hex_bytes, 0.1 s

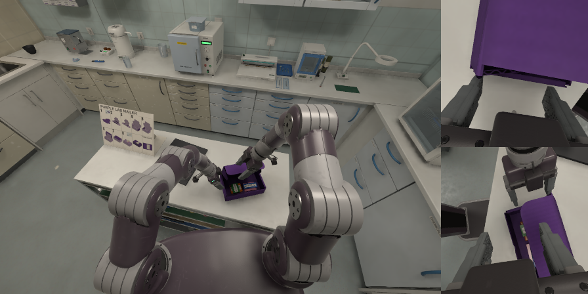R 94 671 410, -46 89 -4, -10 -1 99, 66. L -6 845 450, 36 93 10, 22 2 -98, 84. Base. Camera 959, 0 77 63, 100 0 0

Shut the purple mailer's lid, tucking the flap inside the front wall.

8138E57C08338017B94B48008008008008008001C1800800800
